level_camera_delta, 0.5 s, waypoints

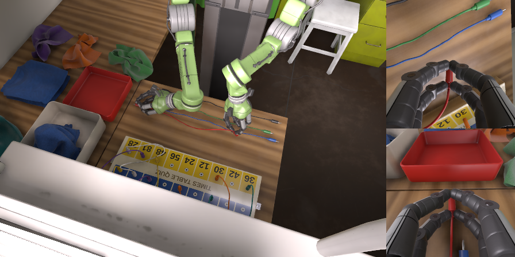R -199 906 615, -84 48 24, 28 1 96, 0, tips 18 -6 147, 18 7 147, -18 12 148, -18 -6 147. L 190 857 475, 17 96 -22, 71 -27 -65, 0, tips 18 3 148, 18 -8 148, -18 -11 146, -18 7 147. Base. Camera 942, 2 88 48, 100 -2 0

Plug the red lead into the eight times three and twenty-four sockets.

R505470501485513492501t500506498i500493497m500493497r500506497 L497500501t500494497i500509496m500506498r500495498 B500500500
